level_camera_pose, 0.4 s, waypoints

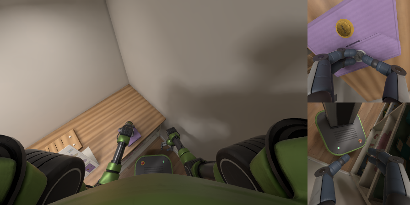R 107 1055 148, -45 82 -35, -89 -40 21, 44, tips 0 -31 145, 12 30 147, -12 30 146. L -198 926 277, 0 100 2, -16 -2 99, 11, tips 0 15 129, 12 -13 131, -12 -13 131. Base. Camera 1778, 0 85 53, 100 0 0
R527764287455582465411460521044t500500500i500500500m500500500 L450731319500600502484498599011t500500500i500500500m500500500 B500500500

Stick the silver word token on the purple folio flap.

Ri500500499 L450732319500600502484498599017t500503500i500497500m500497500
